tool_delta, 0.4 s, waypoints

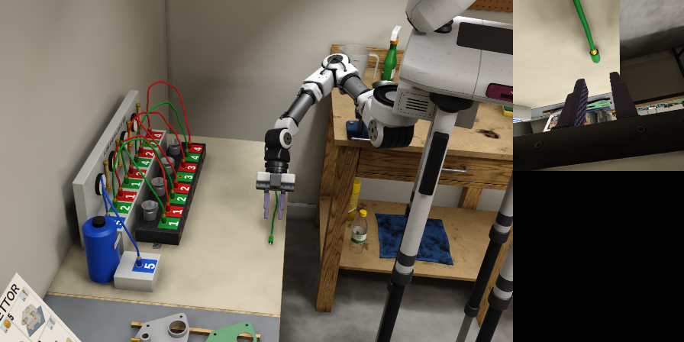R 103 1017 1320, -4 74 -67, 100 -2 -8, 29. Base. Camera 1087, 3 55 84, 100 -5 0

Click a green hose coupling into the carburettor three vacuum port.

R505500523504498502500 B500500500
